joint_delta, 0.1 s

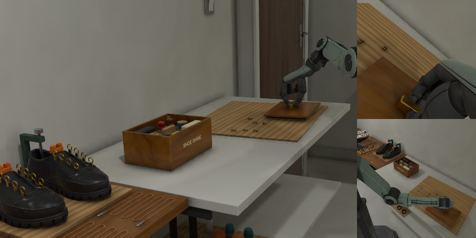R joints 101 34 65 34 -79 -61, 80 -659 52, 3 -2 -100, 76 -64 3, 10, tips 20 41 148, 31 70 150, 8 70 150, -13 49 74. Torso joints 644. Base. Camera 939 1102 481, -20 -95 -24, -97 22 -5

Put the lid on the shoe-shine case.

R483480575490463544490t503528489i497485495m499487494r500500498 B500500500
